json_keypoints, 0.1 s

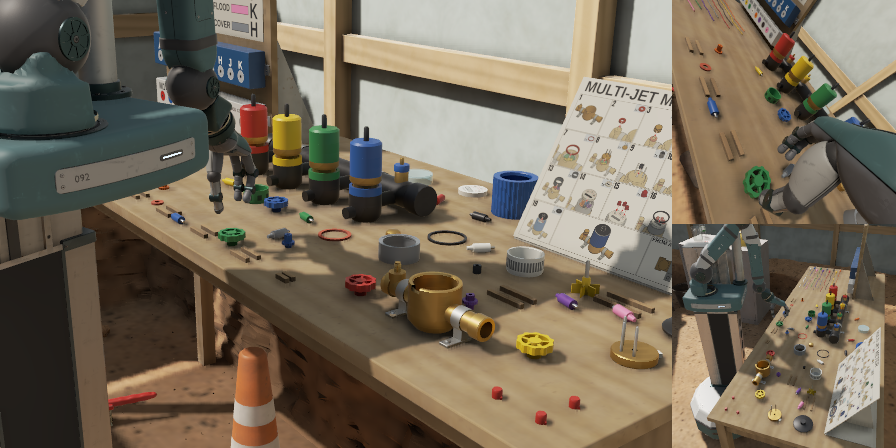R -30 398 79, 0 0 -100, -18 98 0, 54, tips 16 13 124, 24 83 125, 6 83 125. Base. Camera 940 -609 504, -57 76 -32, 80 60 1
{"arm": {"points": [-29.8, 397.8, 199.2, -23.0, 361.1, 79.2, -36.7, 434.2, 79.1], "thumb": [15.6, 13.2, 124.1], "index": [23.7, 82.7, 125.4], "middle": [6.4, 82.6, 125.1]}, "base": [0.0, 0.0, 0.000]}

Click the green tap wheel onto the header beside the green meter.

{"arm": {"points": [-29.7, 398.6, 165.8, -22.9, 361.3, 45.9, -36.9, 435.5, 45.8], "thumb": [14.6, 10.3, 124.2], "index": [23.6, 82.4, 125.4], "middle": [6.4, 82.8, 125.5]}}
